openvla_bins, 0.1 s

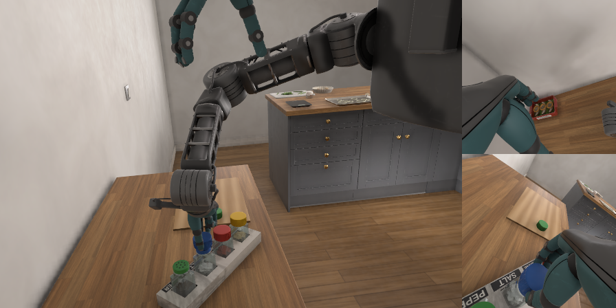R -71 211 787, 6 93 35, 7 -36 93, 39, tips 15 21 124, 24 75 125, 6 74 125, -10 42 56. L -10 -139 426, 6 94 35, 90 -21 39, 96, tips 15 12 123, 21 -106 124, 4 -106 125, -13 -107 122. Base. Camera 591, -6 -94 -35

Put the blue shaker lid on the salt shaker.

128 130 128 128 128 128 63 128 128 128 128 128 128 128 128 128 128 128 128 128 128 128 128 128 128 255 128 128 128 128 128 128 128 128 128 128 128 128 128 128 128
